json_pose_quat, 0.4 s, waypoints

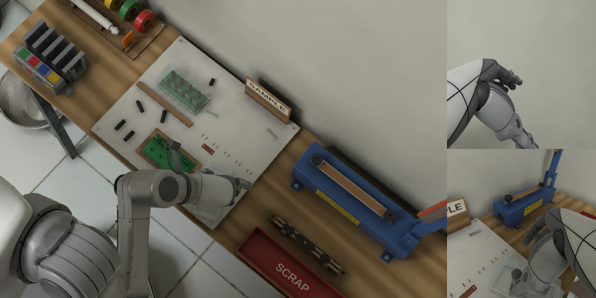R 411 -327 79, 45 7 -89, 19 -98 2, 29, tips 14 19 124, 17 82 124, 6 47 80, -11 44 71. L 442 56 699, 36 -89 -28, -91 -26 -33, 104, tips 9 10 133, 25 -112 135, 7 -113 135, -11 -113 131. Camera -12 -515 1665, 29 13 -95, 44 -90 1
{"right": {"position": [0.411, -0.327, 0.079], "rotation": [0.013, -0.967, -0.094, -0.235], "gripper": 0.029, "thumb": [0.014, 0.019, 0.124], "index": [0.017, 0.082, 0.124], "middle": [0.006, 0.047, 0.080], "ring": [-0.011, 0.044, 0.071]}, "left": {"position": [0.442, 0.056, 0.699], "rotation": [0.243, 0.575, -0.556, 0.548], "gripper": 0.104, "thumb": [0.009, 0.010, 0.133], "index": [0.025, -0.112, 0.135], "middle": [0.007, -0.113, 0.135], "ring": [-0.011, -0.113, 0.131]}}

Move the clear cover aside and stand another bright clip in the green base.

{"right": {"position": [0.476, -0.363, 0.077], "rotation": [0.060, -0.929, -0.294, -0.215], "gripper": 0.017, "thumb": [0.016, 0.027, 0.122], "index": [0.018, 0.071, 0.124], "ring": [-0.011, 0.044, 0.072]}, "left": {"position": [0.442, 0.054, 0.699], "rotation": [0.242, 0.575, -0.557, 0.548]}}
